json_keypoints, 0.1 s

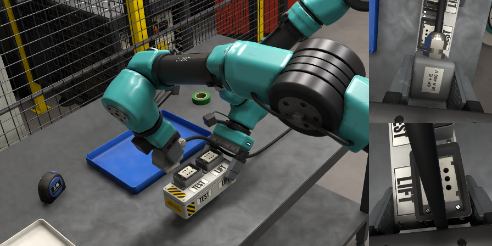R 705 -33 73, 25 69 -68, 94 -34 0, 75. L 763 94 206, -14 -40 -91, -94 34 0, 41. Camera 304 823 841, 41 -73 -55, -90 -43 -9
{"right": {"points": [675.4, -115.4, 155.0, 660.5, -17.0, 72.8, 749.8, -48.9, 73.1]}, "left": {"points": [780.0, 141.9, 314.5, 734.4, 104.7, 205.6, 791.4, 84.1, 205.7]}}

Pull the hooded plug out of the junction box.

{"right": {"points": [675.2, -116.7, 132.5, 665.3, -18.8, 51.8, 745.0, -47.3, 51.9]}, "left": {"points": [786.7, 162.2, 315.1, 745.5, 122.7, 206.5, 793.3, 105.4, 206.5]}}
